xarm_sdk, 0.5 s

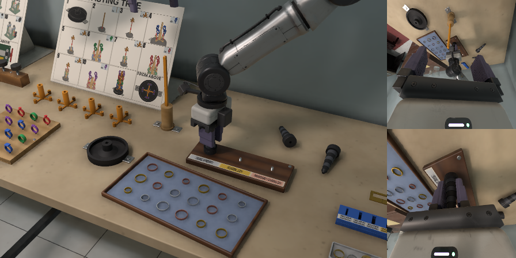R 131 -191 61, 0 0 -100, 95 -31 0, 21. L 279 13 319, -20 -18 -96, 67 -74 0, 94. Base. Camera -669 -430 670, 77 27 -57, 34 -94 0
right.set_servo_cartesian([131.1, -190.5, 60.8, 179.8, -0.1, 72.1])
right.set_gripper_position(191)
left.set_servo_cartesian([278.9, 13.5, 319.3, -180.0, 15.6, 42.2])
left.set_gripper_position(850)
base.move(0.0, 0.0, 0.0)

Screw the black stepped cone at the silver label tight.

right.set_servo_cartesian([131.3, -190.3, 60.9, 179.8, -0.1, 52.5])
right.set_gripper_position(0)
left.set_servo_cartesian([279.0, 13.3, 319.3, -180.0, 15.6, 42.2])
base.move(-0.1, 0.1, 0.0)
